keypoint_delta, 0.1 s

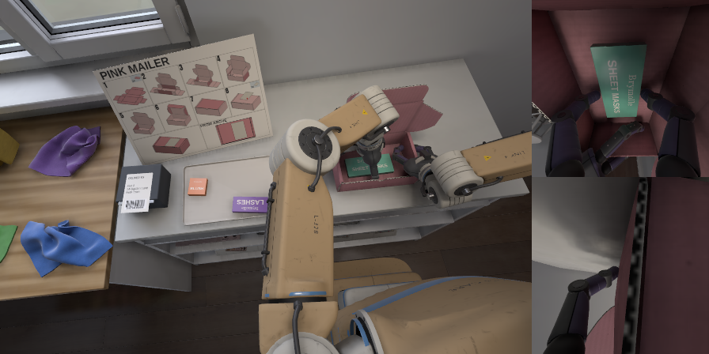R 345 776 415, -4 60 80, -99 10 -12, 3, tips 0 -8 145, 0 12 144. L 237 777 367, 26 97 2, -10 0 99, 59, tips 0 38 146, 0 -38 147. Base. Camera 1559, -8 91 40, 100 8 0

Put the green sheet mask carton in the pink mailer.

R499510499499495503508494505t500519490i500475487 L500500501500500503501500494t500503500i500499500
